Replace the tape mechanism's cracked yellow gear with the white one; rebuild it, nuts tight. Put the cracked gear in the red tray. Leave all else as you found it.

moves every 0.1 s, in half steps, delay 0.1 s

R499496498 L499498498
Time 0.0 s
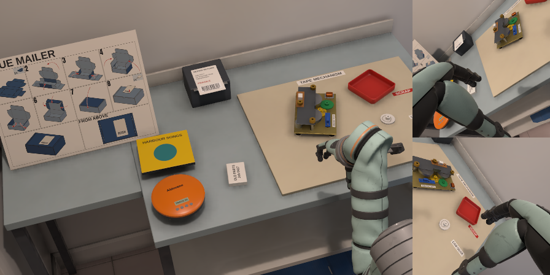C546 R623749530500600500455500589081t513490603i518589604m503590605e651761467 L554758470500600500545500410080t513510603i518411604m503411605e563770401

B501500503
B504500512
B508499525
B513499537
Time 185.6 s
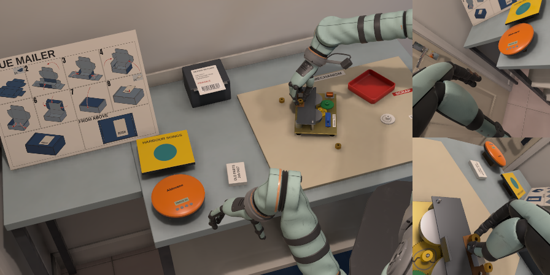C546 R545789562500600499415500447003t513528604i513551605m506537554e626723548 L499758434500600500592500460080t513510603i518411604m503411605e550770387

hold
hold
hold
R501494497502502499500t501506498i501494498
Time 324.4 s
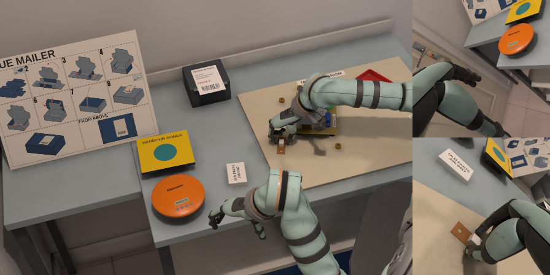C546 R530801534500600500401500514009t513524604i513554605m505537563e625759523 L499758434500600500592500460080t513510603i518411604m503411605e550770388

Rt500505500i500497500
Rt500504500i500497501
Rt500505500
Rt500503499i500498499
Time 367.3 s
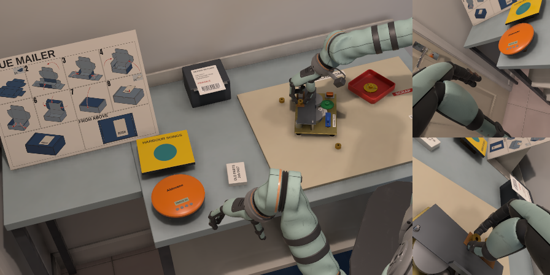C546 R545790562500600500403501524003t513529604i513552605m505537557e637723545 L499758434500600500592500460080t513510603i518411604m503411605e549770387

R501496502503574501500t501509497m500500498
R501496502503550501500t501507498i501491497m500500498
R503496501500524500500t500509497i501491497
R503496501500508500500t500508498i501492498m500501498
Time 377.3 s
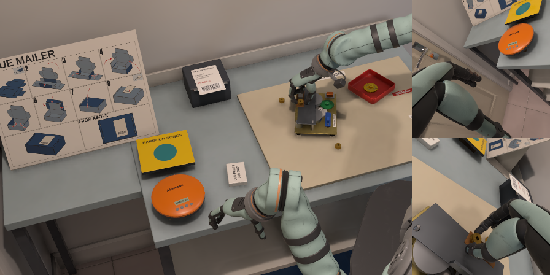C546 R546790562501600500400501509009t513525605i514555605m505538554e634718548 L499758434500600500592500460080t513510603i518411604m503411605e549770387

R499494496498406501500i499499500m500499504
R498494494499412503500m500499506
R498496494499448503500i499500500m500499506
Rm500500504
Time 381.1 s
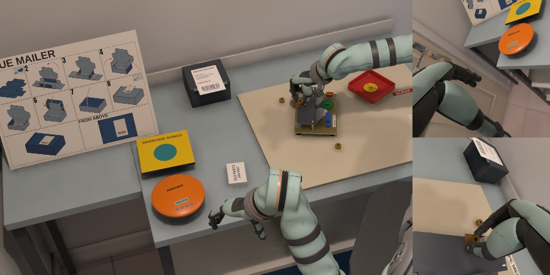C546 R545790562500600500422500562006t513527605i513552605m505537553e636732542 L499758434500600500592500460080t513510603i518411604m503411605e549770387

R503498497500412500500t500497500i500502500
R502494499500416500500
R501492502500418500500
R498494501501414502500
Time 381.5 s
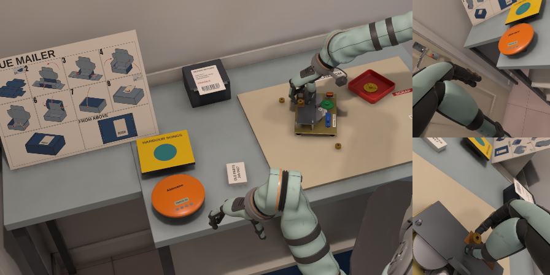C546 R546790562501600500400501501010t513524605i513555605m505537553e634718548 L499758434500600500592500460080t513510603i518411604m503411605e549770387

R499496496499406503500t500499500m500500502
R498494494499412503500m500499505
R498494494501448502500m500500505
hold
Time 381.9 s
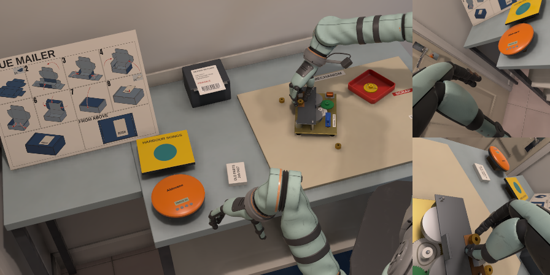C546 R545790562499600500419499442010t513523605i513555605m506537556e626725547 L499758434500600500592500460080t513510603i518411604m503411605e549770387

Rm500501503
Rm500500502
hold
Rt500502500i500499500m500499503
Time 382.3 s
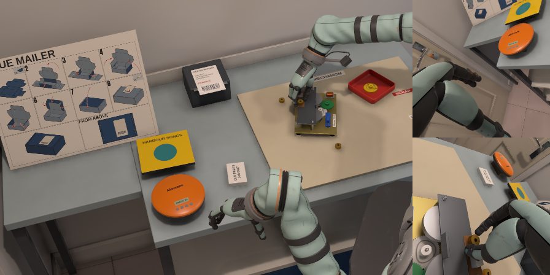C546 R545790562499600500420499440010t513523605i513555605m506537560e625725547 L499758434500600500592500460080t513510603i518411604m503411605e549770387

Rt500506500i500495500
hold
R501496497500502500500t499506500i500495500
Rt500502499i500499499
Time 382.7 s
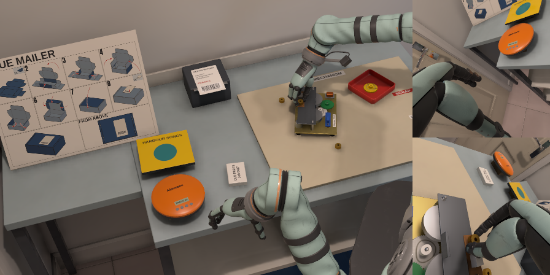C546 R545790562499600500420499440005t513527605i513552606m506536562e625725547 L499758434500600500592500460080t513510603i518411604m503411605e549770387

R501498497500504500500t501506498i501495498m500500499
R501498497500508500500t501510497i501491497m500500498
R502496499500522500500t501512496i502489496m500500497
R502496499500540500500i502489497m500500497
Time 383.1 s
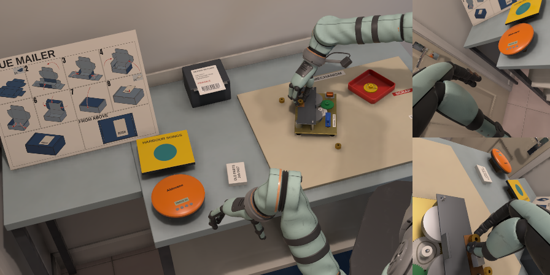C546 R545790562499600500417499444003t513528605i513551605m506536561e625725547 L499758434500600500592500460080t513510603i518411604m503411605e549770387

R504496499500564500500m500500497
R504496499499584498500m500500497
R504498499500588500500t501510497
R503498495501582502500t501509497m500500497e524492496
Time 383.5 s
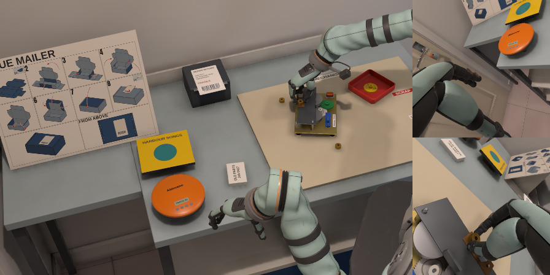C546 R545790562501600500400501494002t513530604i514552606m506537557e632719548 L499758434500600500592500460080t513510603i518411604m503411605e549770387

R500498494499578503500e528556476
R501498497500588500500
R503496501502594499500t504510497m500500498
R501494502503578501500
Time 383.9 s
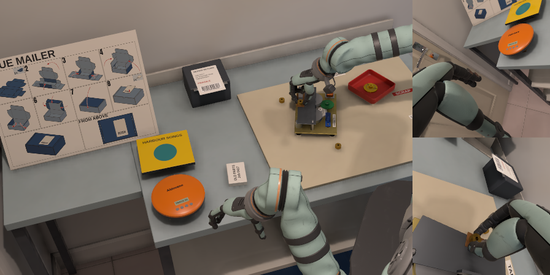C546 R545790562500600499416501554002t512529604i514552606m506537555e637725545 L499758434500600500592500460080t513510603i518411604m503411605e549770387

R500496500503554501500
R500496500502528499500i501489496m500501499
hold
hold
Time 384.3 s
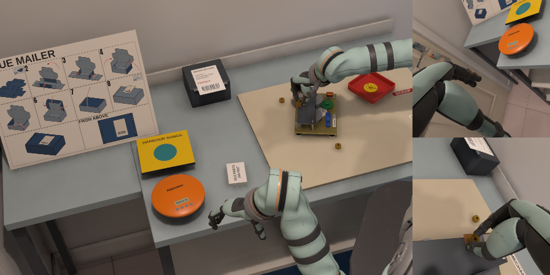C546 R545790562499600500439500579003t514528605i514550605m506537553e634735541 L499758434500600500592500460080t513510603i518411604m503411605e549770387

hold
R501496497500496500500t500509498i501493498
R501496497500486500500t500503499i500498499
R503496497500452500500t500499500i500501500
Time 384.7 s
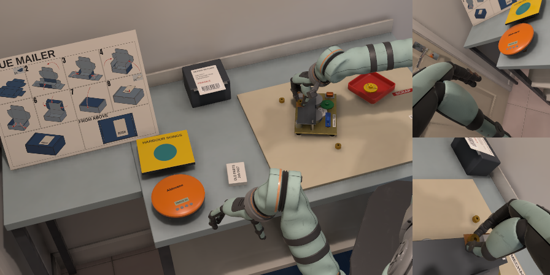C546 R545790562499600500437500577004t514527605i513550605m506538553e634735541 L499758434500600500592500460080t513510603i518411604m503411605e549770387

R503498495500420500500t500499500i500501500
R503496495500410500500t499498500i500501500
R503496497500412500500t500497500i500501500
R502494499500416500500t500497500i500501499
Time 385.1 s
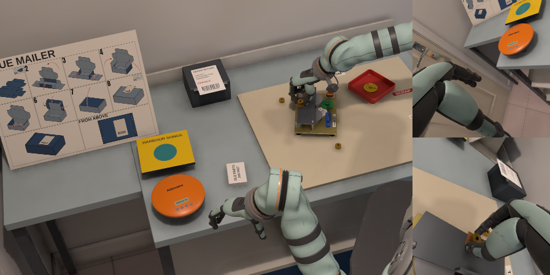C546 R545790562500600500405501531007t514526605i513554606m506538553e636723545 L499758434500600500592500460080t513510603i518411604m503411605e549770387

R501494502501418502500
R500494500501414502500
R499494496501406502500t500499500
R498494494499414503500i500499500m500500501
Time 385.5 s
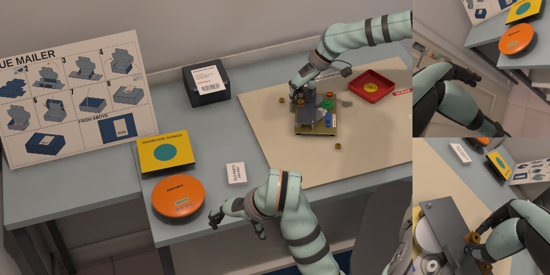C546 R546790562500600501405500468010t514524605i513555605m506538553e632720548 L499758434500600500592500460080t513510603i518411604m503411605e549770387

R498496494498450501500
R499496496500484500500t499500500m500499504
Ri500500501m500500504
Rm500500504
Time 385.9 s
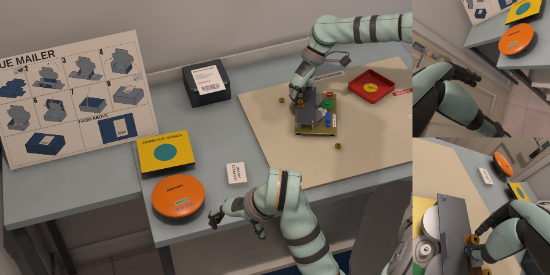C546 R545790562499600500420499439010t514523605i513555605m506537555e624725547 L499758434500600500592500460080t513510603i518411604m503411605e549770387

hold
Rt499502500i500498500m499499505
Rt499506500i500493500
hold
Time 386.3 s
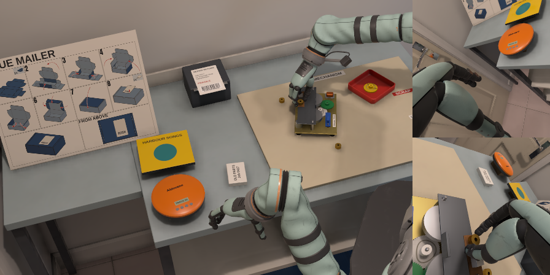C546 R545790562499600500420499440009t513524605i513554606m505536560e624725547 L499758434500600500592500460080t513510603i518411604m503411605e549770387

R501496497502502499500t500506500i501493500
Rt501503499i501495498
R503496497500504500500t501507498i502491497m500500499
R503498497500508500500t501511496i502487495m501500497
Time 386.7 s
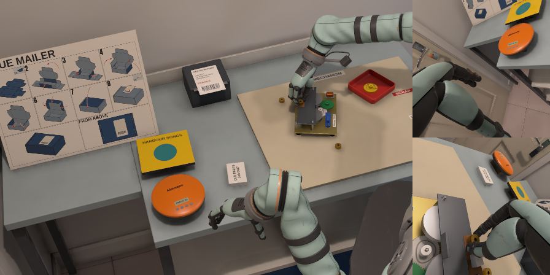C546 R545790562499600500420500441004t512527605i513551606m505536562e625725547 L499758434500600500592500460080t513510603i518411604m503411605e549770387

R502496499500522500500
R504496499500542500500m500500497
R504496499500564500500t502510497m500500497
R504496501502584499500
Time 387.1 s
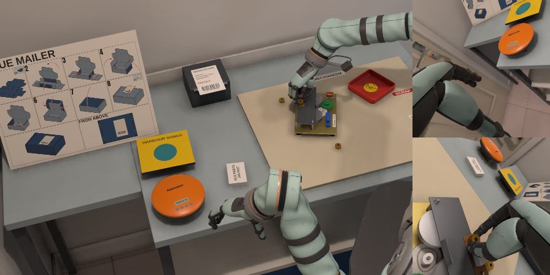C546 R545790562500600500408500462003t512528604i513551606m505536559e628723547 L499758434500600500592500460080t513510603i518411604m503411605e549770387

R506498498500590500500m500500497
R504496494499582503500e524494496
R502496493499580503500e528558476
R501498497500590500500m500500498
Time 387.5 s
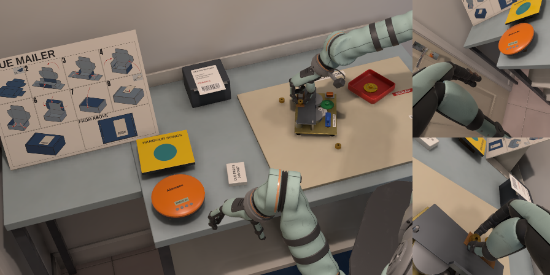C546 R545790562500600500403500523002t512529604i513551606m505536556e635717548 L499759434500600500592500460080t513510603i518411604m503411605e549770387

R502494499501596502500
R500494500503578501500
R500496500503554501500m500501498
R500496500502528499500
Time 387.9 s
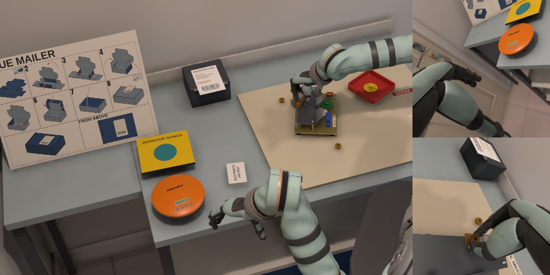C546 R545790562499600499434500575003t513528604i513551606m506537554e635732542 L499758434500600500592500460080t513510603i518411604m503411605e549770387

hold
hold
hold
R501496497500496500500t500506498i501494498
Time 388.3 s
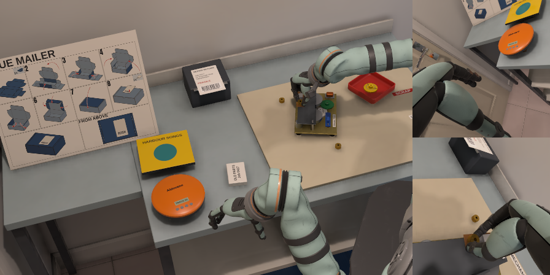C546 R545790562500600500440500580004t513527605i513550606m506538553e634735541 L499758434500600500592500460080t513510603i518411604m503411605e549770387

R503496495500486500500t499500500i500499500
R503496495500452500500t500499500i500501500
R503496495500418500500t500498500i500501500
R503496497500408500500t500497500i500501499
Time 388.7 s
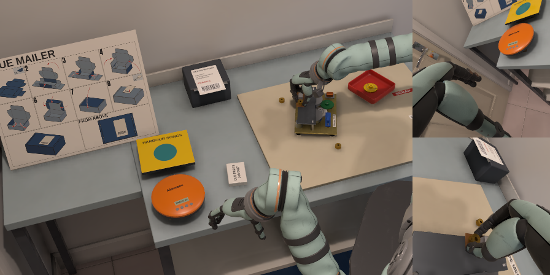C546 R545790562500600500421500562006t513526605i513552606m506537553e636731542 L499758434500600500592500460080t513510603i518411604m503411605e549770387

R503496497500412500500t500497500i500501499
R502494499501416502500t500497500i500502499
R501492502501420502500
R498492501501418502500
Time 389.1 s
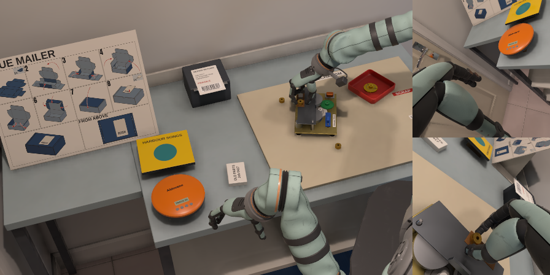C546 R546790562501600501400501501011t513523605i513555606m506537553e634717548 L499758434500600500592500460080t513510603i518411604m503411605e549770387

R497494497498410501500m500500502
R498494494498410501500m500500505
R498494494499444503500t500501500m500499507
Ri500499500m500499506
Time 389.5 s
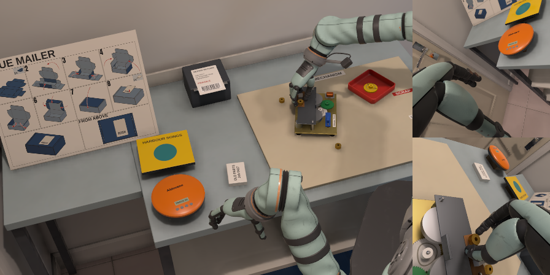C546 R545790562499600500418499442012t513523605i513556605m506537556e626724547 L499758434500600500592500460080t513510603i518411604m503411605e549770387

R501496496502498499500m500500504
R503496497
R501496497500500500500m500500502
R501498497
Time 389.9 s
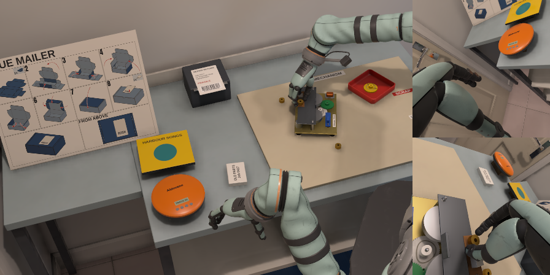C546 R545790562499600500420499440010t513523605i513556605m506537561e625725547 L499758434500600500592500460080t513510603i518411604m503411605e549770387

hold
Rt500504500i500496500
Rt500505500i501495500
R501496497500502500500t500505500i501494500
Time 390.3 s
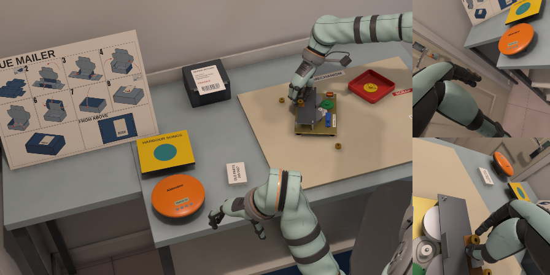C546 R545790562499600500420499440007t513525605i513554606m506536562e624725547 L499758434500600500592500460080t513510603i518411604m503411605e549770387

Rt500501500i501494500
R501498497500502500500t500502499i500498499
R502498499502506499500t501507498i501494498
R502496499502512499500t501511496i501491496m500500497
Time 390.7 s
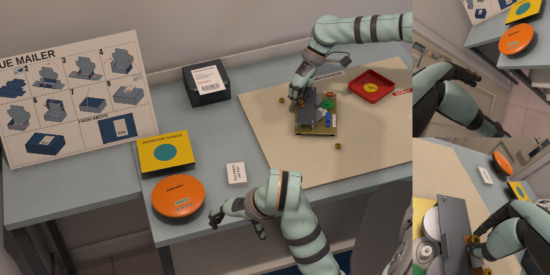C546 R545790562499600500419499441005t513526605i513551606m506536562e624725547 L499758434500600500592500460080t513510603i518411604m503411605e549770387

R502496499500528500500t501512496i502489496
R502496499500550500500
R504496499500574500500t501510497m500500497
R504498499500588500500
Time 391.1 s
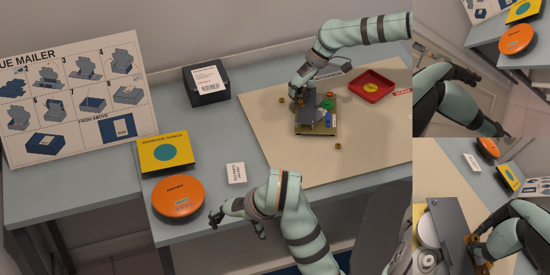C546 R545790562500600500406500467003t513529604i514551605m506536559e629723547 L499758434500600500592500460080t513510603i518411604m503411605e549770387

R503498497500588500500m500500497e523464505
R502496493499580503500e526518489
R501496496501582502500t501508498m500500497e527568472
R500496500500594500500
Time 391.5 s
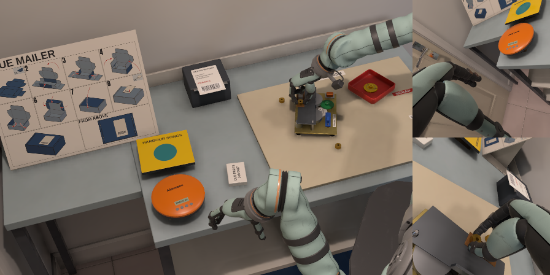C546 R545790562500600499404500529002t511529604i514552605m506536556e635718547 L499758434500600500592500460080t513510603i518411604m503411605e549770387

R501496502503590501500t504509498i501488496
R500494500504568501500
R500496500502542499500m500501499
R500496500502520499500
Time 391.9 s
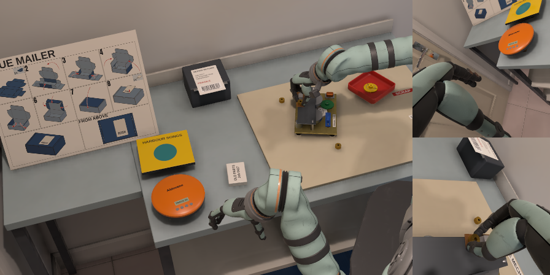C546 R545790562499600500436500577003t513528605i513550605m506536554e635733542 L499758434500600500592500460080t513510603i518411604m503411605e549770387

hold
hold
Rt501512496i501491497
R501496497500498500500t500506498i500495498
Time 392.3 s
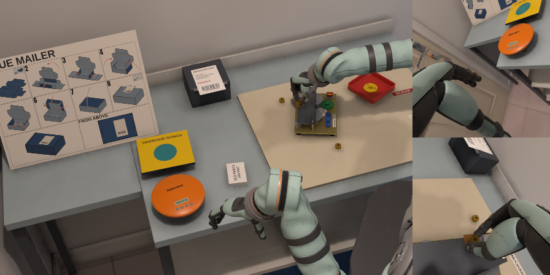C546 R545790562500600500440500580004t514527605i513550605m506537553e634735541 L499758434500600500592500460080t513510603i518411604m503411605e549770387

R501496497500494500500t500501500i500499500
R503496497500474500500t500499500i500501500
R503496495500438500500t500498500i500501500
R503496495500412500500t500497500i500502500
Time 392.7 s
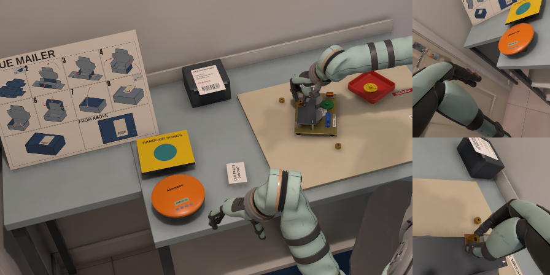C546 R545790562500600500428500570006t514526605i513552605m506537553e635733542 L499758434500600500592500460080t513510603i518411604m503411605e549770387

R503496495498408501500t500497500i500502500
R503496497498414501500t500497500
R501494502501418502500
R499492503501420502500i500499499
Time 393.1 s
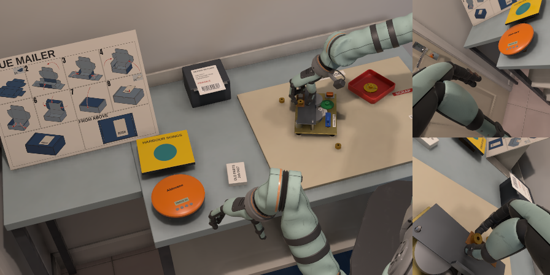C546 R546790562501600500401501510011t513523605i513555606m506537553e635718547 L499758434500600500592500460080t513510603i518411604m503411605e549770387

R497494499501414502500
R499496496501406502500m500500501
R500494494499422503500
R500494494498462501500
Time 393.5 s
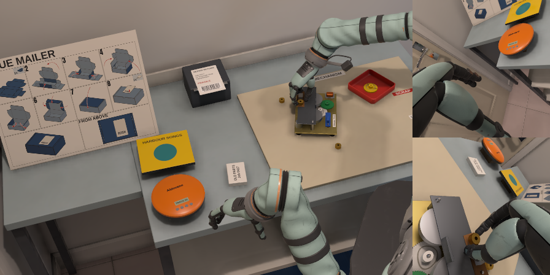C546 R545790562499600500415499448011t513523605i513554605m506537553e628723547 L499758434500600500592500460080t513510603i518411604m503411605e549770387

Rm500499503
Ri500501501m500498504
R501496497502500499500t499501500m500499506
hold
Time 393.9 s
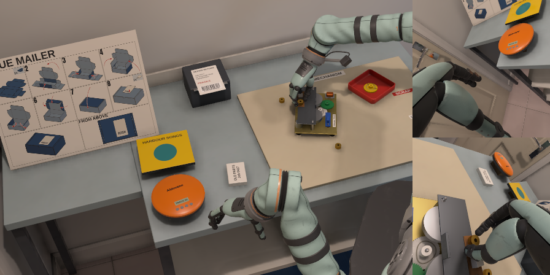C546 R545790562499600500420499440010t513523605i513555605m506536557e625725547 L499758434500600500592500460080t513510603i518411604m503411605e549770387

Rm499501504
Rt500506500i501494500m499501503
Ri500494500
R501496497500502500500t500506500i500493500
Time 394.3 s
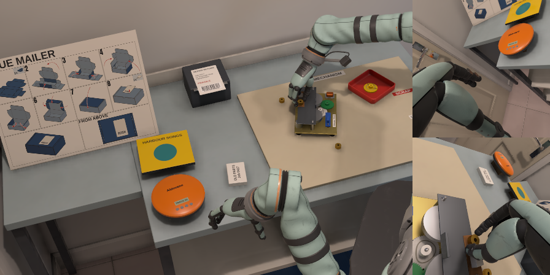C546 R545790562499600500420500440007t513525605i513553606m505536562e624725547 L499758434500600500592500460080t513510603i518411604m503411605e549770387

Rt500501500i500495500
R501498497500504500500t501505498i501494498
R502498499500506500500t501510497i502491496m500500498
R502498499500518500500t501513496i502488495m500500497
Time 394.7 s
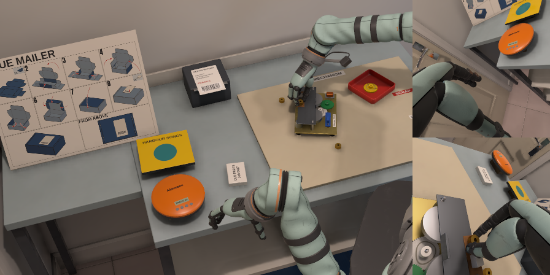C546 R545790562499600500419499442004t513527605i513550606m505537562e625725547 L499758434500600500592500460080t513510603i518411604m503411605e549770387

R504496499500538500500
R504496499500558500500m500500497
R504498501502578499500
R504498501502588499500m500500497
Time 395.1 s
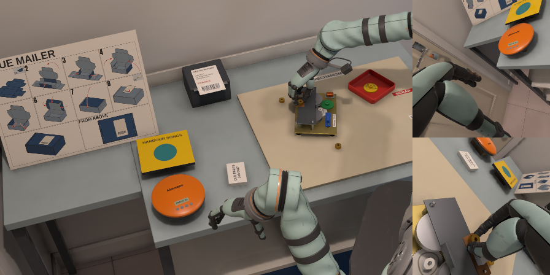C546 R545790562500600500404500473003t512528604i513551606m505537559e630722547 L499758434500600500592500460080t513510603i518411604m503411605e549770387

R503498495498582501500e520476502
R502498493499578503500e526538483
R501498497501586502500t502509497m500500498e524576471
R501496502503596501500
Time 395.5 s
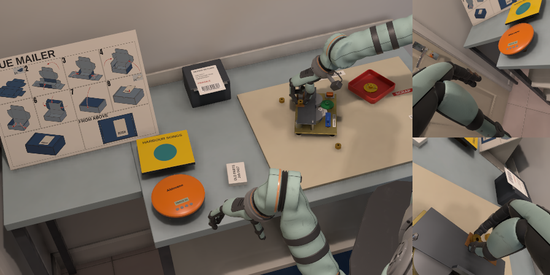C546 R545790562500600499406501534002t511529604i513551606m505537557e635719547 L499758434500600500592500460080t513510603i518411604m503411605e549770387

R500494500503584501500
R500494500503562501500m500500498
R500496500502536499500
hold
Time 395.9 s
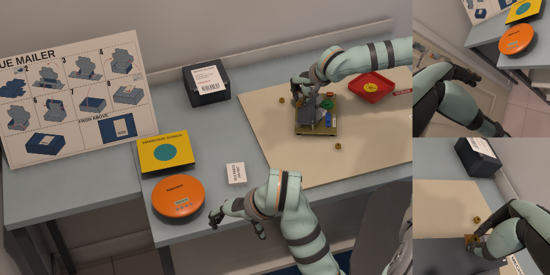C546 R545790562499600500438500578003t512528604i513550606m505537554e635734542 L499758434500600500592500460080t513510603i518411604m503411605e549770387

hold
R501496497500496500500i502490497m500501499
R503496497500486500500t501505499i501496499
R503496497500454500500t500499500i500501500m500500501
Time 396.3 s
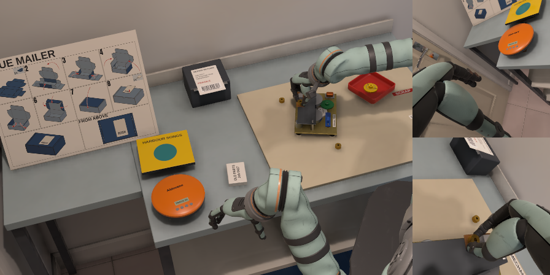C546 R545790562499600500438500578004t512527605i513550606m505538553e634735541 L499758434500600500592500460080t513510603i518411604m503411605e549770387

R503496495500418500500m500499501
R503496495500408500500t499497500i499501500
R503496495500412500500i500500499
R502496499500416500500t500496500i500501499
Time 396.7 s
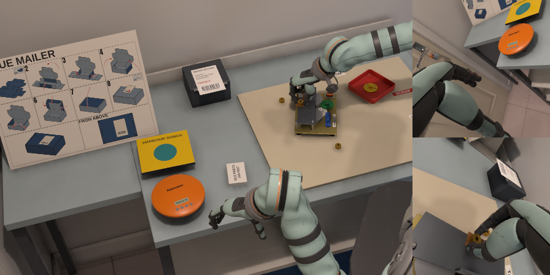C546 R545790562501600500405501532007t513526605i513554606m505537554e636723546 L499758434500600500592500460080t513510603i518411604m503411605e549770387

R501494504501418502500e479496507
R498492501501418502500t500498500
R499494496498410501500i500501500
R499494496499410503500m500500502
